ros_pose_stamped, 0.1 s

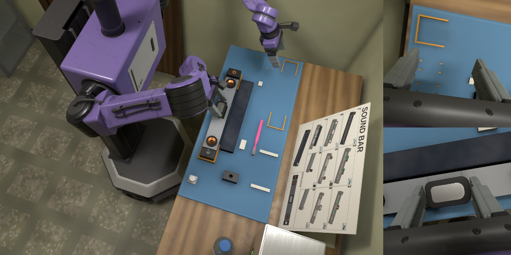R 373 57 78, 53 -6 -84, -1 -100 7, 67. L 536 328 116, 44 0 -90, -1 -100 0, 82. Base. Camera 486 -544 1160, -16 40 -90, 95 31 -2
right_pose: {position: {x: 0.3735, y: 0.0574, z: 0.0776}, orientation: {x: 0.960, y: 0.007, z: 0.278, w: 0.034}}
right_gripper: {position: 0.0667}
left_pose: {position: {x: 0.5365, y: 0.3281, z: 0.1163}, orientation: {x: 0.974, y: -0.003, z: 0.225, w: 0.001}}
left_gripper: {position: 0.0819}
base: {forward: 0.0000, left: 0.0000, turn_left: 0.000}

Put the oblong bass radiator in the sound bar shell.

right_pose: {position: {x: 0.3819, y: 0.0555, z: 0.0665}, orientation: {x: 0.960, y: 0.011, z: 0.278, w: 0.033}}
right_gripper: {position: 0.0567}
left_pose: {position: {x: 0.5366, y: 0.3281, z: 0.1161}, orientation: {x: 0.974, y: -0.003, z: 0.224, w: 0.000}}
base: {forward: 0.0000, left: 0.0001, turn_left: 0.000}
